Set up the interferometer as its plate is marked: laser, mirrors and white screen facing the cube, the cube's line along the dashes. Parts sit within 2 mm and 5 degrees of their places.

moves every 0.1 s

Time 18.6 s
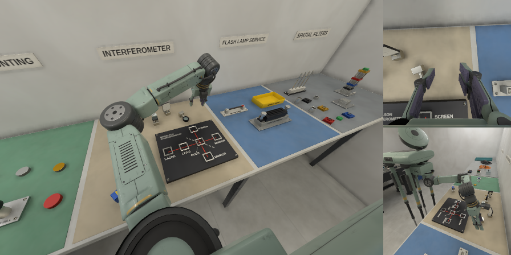C545 R510601402485592537594501534054e451565323

R497499496496481498500
R498500496496482498500
R498499497497482498500e509487502
R498499496497482498500e508482500
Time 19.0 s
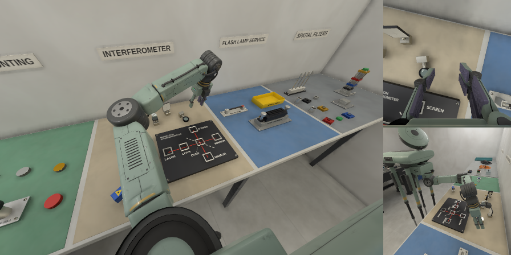C545 R509601400480594528583501556054e456563325

R497498496497482497500e507481499
R498500496497481496500e507486500
R498499497497482496500e506493501
R498500496497482496500
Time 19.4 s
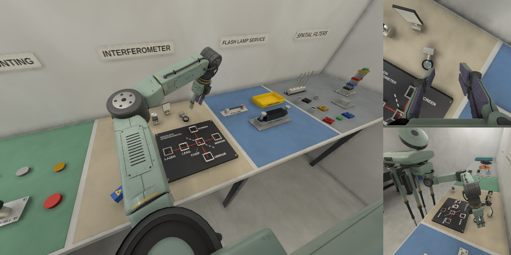C545 R508600399478596517562500579054e458557325

R498500496498482497500
R498500496498482496500e503494500
R498500496498482496500e501489497
R497499496499482496500e500492498
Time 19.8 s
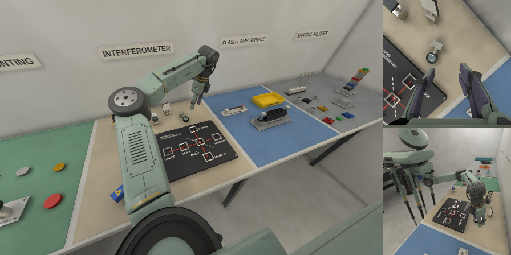C545 R507600397481598508538500593054e460555325

R498500497499482496500
R498500497499482495500
R499500497500482495500
R498500496500482496500
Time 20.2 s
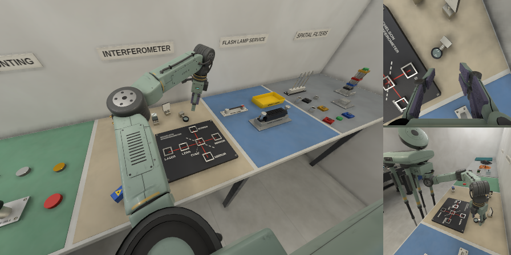C545 R506600395486599503511499599054e459555325

R498500496500481495500
R498501497500482495500
R498501497501482496500e492501496
R499500497501482496500
